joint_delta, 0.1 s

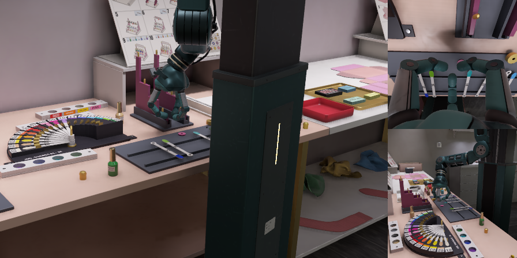R joints 55 -14 94 38 -91 72, 242 -113 59, 0 -1 -100, -65 -76 1, 20, tips 0 -18 136, 16 9 137, -16 9 137. Torso joints 835. Base. Camera -746 1039 564, 58 -74 -33, -78 -63 4

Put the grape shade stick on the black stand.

R572502490503529513501t500500500i500500500m500500500 B500500500
